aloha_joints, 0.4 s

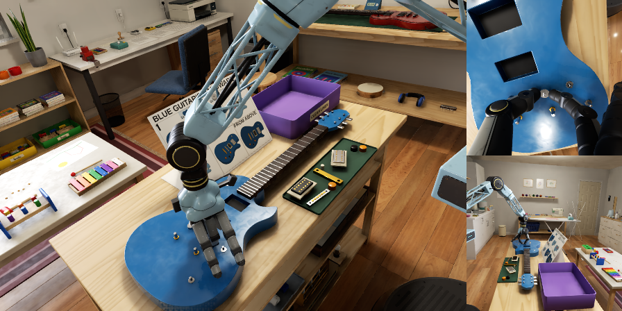R joints -49 51 5 88 -6 41 -114, 519 596 67, 1 1 -100, -99 16 -1, 14, tips 0 -19 176, 30 125 157, 0 19 178, -30 125 157. Torso joints 564. Camera -12 812 698, 70 -43 -57, -59 -80 -12
[-0.857, 0.892, 0.086, 1.537, -0.108, 0.708, -1.993, 0.09, 0.000, -0.019, 0.176, 0.030, 0.125, 0.157, 0.000, 0.019, 0.178, -0.030, 0.125, 0.157, 0.564]

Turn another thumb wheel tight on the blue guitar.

[-0.995, 0.902, -0.118, 1.536, 0.132, 0.707, -1.319, 0.00, 0.000, 0.000, 0.167, 0.030, 0.112, 0.167, 0.000, -0.012, 0.163, -0.030, 0.112, 0.167, 0.564]
